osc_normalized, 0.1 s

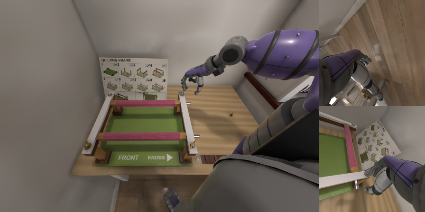R 342 -421 982, -7 0 -100, 99 15 -7, 42, tips 15 18 124, 24 75 125, 6 75 125, -10 40 66. L -196 246 483, -65 -65 -40, 31 -70 64, 96, tips 15 12 123, 21 -106 124, 4 -106 125, -13 -107 122. Base. Head -40 50. Camera 139 -50 1326, 49 -42 -76, -64 -76 0

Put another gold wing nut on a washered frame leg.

[-0.074, -0.122, 0.002, -0.006, -0.012, 0.000, 0.14, 0.000, 0.000, 0.000, 0.000, 0.000, 0.000, 0.000, 0.000, 0.000, 0.000, 0.000, 0.000, 0.000, 0.000, 0.000, 0.000, 0.000, 0.000, -1.00, 0.000, 0.000, 0.000, 0.000, 0.000, 0.000, 0.000, 0.000, 0.000, 0.000, 0.000, 0.000, 0.000, 0.000, 0.000, 0.000, 0.000]
